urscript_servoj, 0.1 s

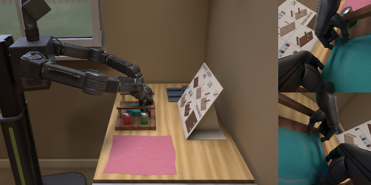R joints 81 35 -104 85 64 -37 31, 601 -100 44, -1 0 -100, 84 54 0, 14, tips 12 21 104, 13 58 105, 5 36 62, -8 34 54, -18 33 50. L joints 73 17 -90 66 76 -42 2, 623 -7 45, 0 0 -100, -67 75 0, 14, tips 13 -21 104, 13 -58 105, 5 -36 62, -8 -34 54, -18 -33 50. Torso joints 714. Base. Camera 330 -1410 700, 17 91 -38, 98 -19 -2
servoj([1.4062, 0.6055, -1.8065, 1.4815, 1.1222, -0.6424, 0.5471]) # right
rq_move(211) # right
set_thumb([0.012, 0.021, 0.104]) # right
set_index([0.013, 0.058, 0.105]) # right
set_middle([0.005, 0.036, 0.062]) # right
set_ring([-0.008, 0.034, 0.054]) # right
set_little([-0.018, 0.033, 0.050]) # right
servoj([1.2814, 0.2983, -1.5786, 1.1451, 1.3228, -0.7290, 0.0435]) # left
rq_move(211) # left
set_thumb([0.013, -0.021, 0.104]) # left
set_index([0.013, -0.058, 0.105]) # left
set_middle([0.005, -0.036, 0.062]) # left
set_ring([-0.008, -0.034, 0.054]) # left
set_little([-0.018, -0.033, 0.050]) # left
set_torso([0.714])
set_base([0.000, 0.000, 0.0000])

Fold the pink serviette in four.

servoj([1.4073, 0.5958, -1.8044, 1.4521, 1.1509, -0.6364, 0.5148]) # right
rq_move(214) # right
set_thumb([0.012, 0.024, 0.104]) # right
set_index([0.013, 0.056, 0.105]) # right
set_middle([0.005, 0.037, 0.062]) # right
set_ring([-0.008, 0.033, 0.055]) # right
set_little([-0.017, 0.033, 0.049]) # right
servoj([1.2809, 0.2800, -1.5706, 1.1071, 1.3424, -0.7309, 0.0123]) # left
set_thumb([0.013, -0.020, 0.104]) # left
set_index([0.012, -0.058, 0.105]) # left
set_middle([0.005, -0.037, 0.062]) # left
set_ring([-0.008, -0.034, 0.055]) # left
set_little([-0.017, -0.033, 0.050]) # left
set_base([0.000, 0.000, -0.0003])
